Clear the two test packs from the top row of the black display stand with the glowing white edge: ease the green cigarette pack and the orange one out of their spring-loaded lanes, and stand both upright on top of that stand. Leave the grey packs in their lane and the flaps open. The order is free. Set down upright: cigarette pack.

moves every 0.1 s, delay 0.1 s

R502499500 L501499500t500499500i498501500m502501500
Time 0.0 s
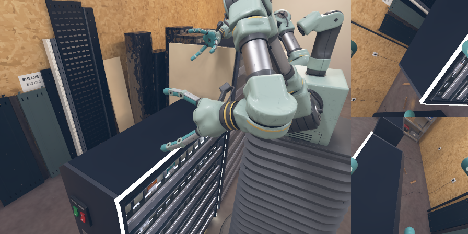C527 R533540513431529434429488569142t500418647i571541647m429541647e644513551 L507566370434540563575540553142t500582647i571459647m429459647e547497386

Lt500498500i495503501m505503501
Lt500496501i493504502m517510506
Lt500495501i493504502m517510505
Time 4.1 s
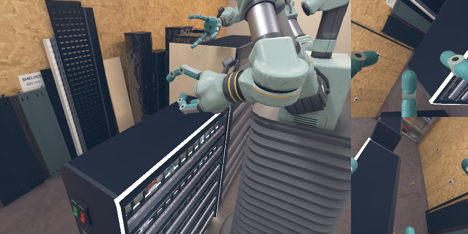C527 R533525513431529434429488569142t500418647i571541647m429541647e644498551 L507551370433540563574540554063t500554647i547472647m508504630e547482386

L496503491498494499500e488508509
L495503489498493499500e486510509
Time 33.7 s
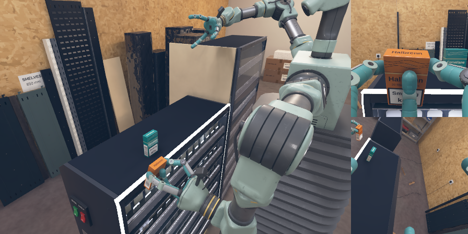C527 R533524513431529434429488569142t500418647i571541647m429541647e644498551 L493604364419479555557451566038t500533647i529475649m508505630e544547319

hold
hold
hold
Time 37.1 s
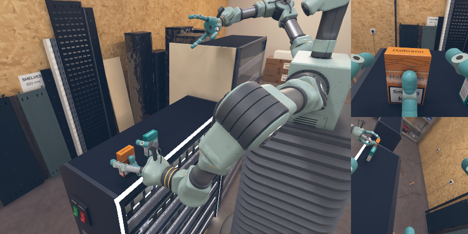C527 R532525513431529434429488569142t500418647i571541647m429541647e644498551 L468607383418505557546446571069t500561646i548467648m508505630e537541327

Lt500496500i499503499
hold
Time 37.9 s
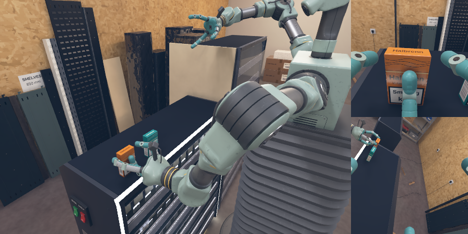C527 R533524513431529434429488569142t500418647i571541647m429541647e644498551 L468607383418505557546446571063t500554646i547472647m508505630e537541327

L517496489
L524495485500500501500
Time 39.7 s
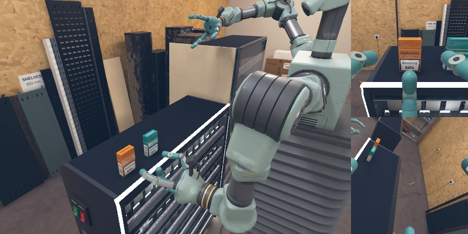C527 R533525513431529434429488569142t500418647i571541647m429541647e644498551 L491604366418500557549450571063t500555646i547472647m508505630e542535324

hold
hold
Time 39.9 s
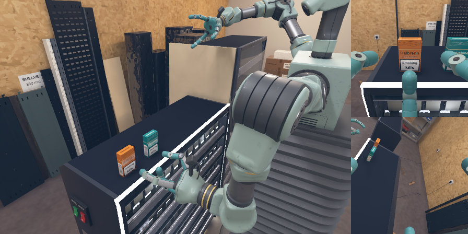C527 R533524513431529434429488569142t500418647i571541647m429541647e644498551 L491604366418500557549450571063t500555646i547472647m508505630e542535324

done
